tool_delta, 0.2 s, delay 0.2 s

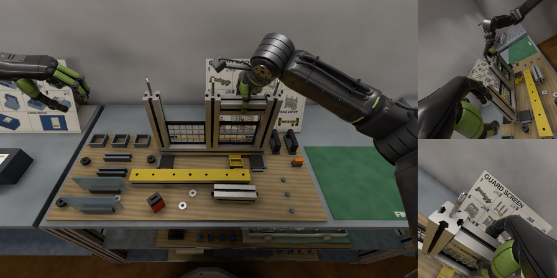R 103 368 466, -2 100 0, 1 0 100, 40, tips 15 20 124, 23 75 125, 6 75 125, -10 42 56, -22 41 51. L -320 282 363, 32 94 11, -89 34 -32, 40, tips 15 -19 124, 24 -74 125, 7 -75 125, -10 -40 66, -21 -39 60. Base. Head 0 49. Camera 626, 0 75 66, 100 0 0

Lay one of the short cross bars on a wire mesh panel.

R500500545499501500485t501518496i499491498m500492498r500500500l501499501 L500500500500500500499t500500500i500500500m500500500r500500499l499500499 B500500500
